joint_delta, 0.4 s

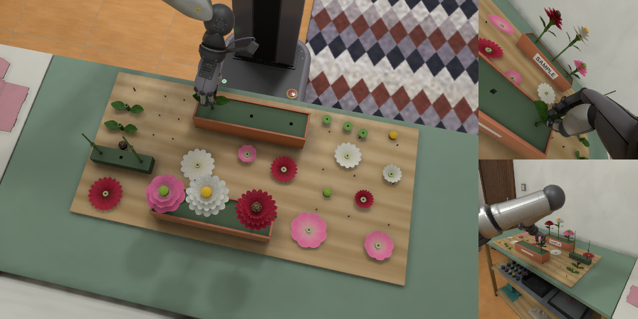R joints 116 31 51 124 -129 -68 113, 477 -54 906, 6 -1 -100, 99 -15 6, 4, tips 13 30 105, 20 46 105, 5 49 105, -8 36 48. Torso joints 765. Base. Camera 936 134 1859, -31 -8 -95, -22 98 -1

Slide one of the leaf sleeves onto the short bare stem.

R489495495495486502509496t500505498i500498499m500496498r500500501 B500500500
